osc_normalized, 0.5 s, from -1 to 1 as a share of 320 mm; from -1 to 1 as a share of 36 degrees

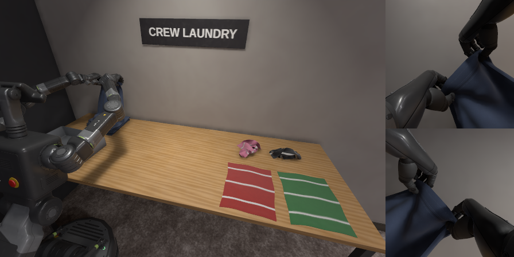R 793 -11 334, 63 9 -77, 71 33 62, 0, tips 16 48 120, 19 62 126, 3 59 125, -13 54 122, -28 55 109. L 790 124 328, 63 -5 -78, -74 28 -62, 1, tips 18 -46 121, 23 -63 126, 4 -60 125, -13 -55 121, -27 -57 109. Base. Camera -387 -881 733, 85 19 -50, 23 -97 2

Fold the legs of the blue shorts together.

[0.088, 0.006, -0.087, -0.029, -0.036, 0.032, 1.00, 0.000, 0.000, 0.000, 0.000, 0.000, 0.000, 0.000, 0.000, 0.000, 0.000, 0.000, 0.000, 0.000, 0.000, 0.000, 0.087, -0.003, -0.084, 0.034, -0.036, -0.034, 1.00, 0.000, 0.000, 0.000, 0.000, 0.000, 0.000, 0.000, 0.000, 0.000, 0.000, 0.000, 0.000, 0.000, 0.000, 0.000, 0.000, 0.000, 0.000]
